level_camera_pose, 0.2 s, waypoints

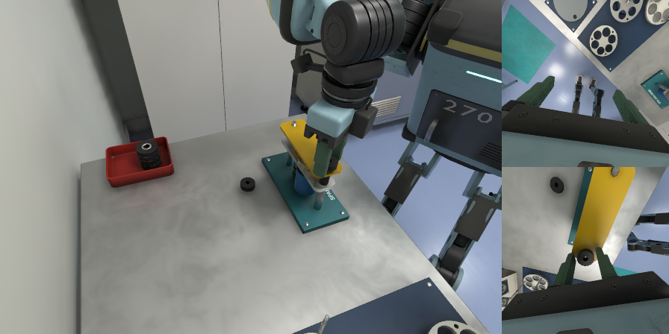R 127 357 372, 0 100 0, 63 0 78, 39. L 366 275 159, 0 100 0, -78 0 63, 110. Base. Camera 491, 0 71 71, 100 -1 0
R532589343500600500563500578039 L592569290500600500422500563110 B500500500

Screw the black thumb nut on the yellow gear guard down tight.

R532589343500600500549500587039
